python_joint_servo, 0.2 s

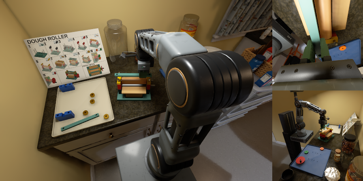R joints 5 1 110 0 69 -76, 429 -35 180, 0 0 -100, 94 -33 0, 17. Torso joints 520. Base. Camera 12 142 602, 59 -20 -78, -32 -95 0
arm.servo_j([0.094, 0.024, 1.918, -0.003, 1.199, -1.329])
arm.gripper.move(0.017)
torso.move(0.520)
base.move(0.000, 0.000, 0.000)

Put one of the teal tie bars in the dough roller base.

arm.servo_j([0.101, 0.035, 1.938, -0.004, 1.167, -1.340])
arm.gripper.move(0.000)
